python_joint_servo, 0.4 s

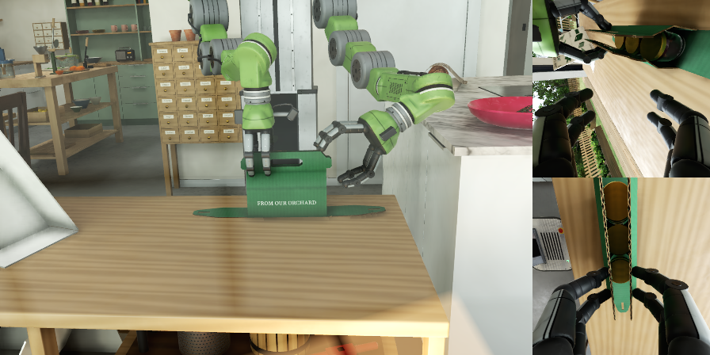R joints -22 40 42 17 43 -123 64, 628 24 112, 0 0 -100, 100 1 0, 29, tips 19 -23 147, 18 22 147, -18 24 147, -18 -23 147. L joints 19 49 12 31 97 -116 -52, 700 190 141, 22 -82 -53, -14 51 -85, 80, tips 19 48 147, 18 -48 147, -18 -48 147, -18 48 147. Torso joints 680. Base. Camera 1745 180 419, -95 -12 -28, -12 99 -4
right.servo_j([-0.383, 0.700, 0.734, 0.304, 0.751, -2.153, 1.118])
right.gripper.move(0.029)
right.move_thumb(0.019, -0.023, 0.147)
right.move_index(0.018, 0.022, 0.147)
right.move_middle(-0.018, 0.024, 0.147)
right.move_ring(-0.018, -0.023, 0.147)
left.servo_j([0.339, 0.848, 0.208, 0.545, 1.695, -2.031, -0.909])
left.gripper.move(0.080)
left.move_thumb(0.019, 0.048, 0.147)
left.move_index(0.018, -0.048, 0.147)
left.move_middle(-0.018, -0.048, 0.147)
left.move_ring(-0.018, 0.048, 0.147)
torso.move(0.680)
base.move(0.000, 0.000, 0.000)

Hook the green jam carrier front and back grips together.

right.servo_j([-0.383, 0.698, 0.721, 0.307, 0.739, -2.134, 1.108])
right.gripper.move(0.025)
right.move_thumb(0.019, -0.018, 0.145)
right.move_index(0.018, 0.016, 0.144)
right.move_middle(-0.018, 0.013, 0.144)
right.move_ring(-0.018, -0.012, 0.144)
left.servo_j([0.367, 0.827, 0.221, 0.535, 1.677, -2.014, -0.934])
left.move_ring(-0.018, 0.049, 0.147)
torso.move(0.687)
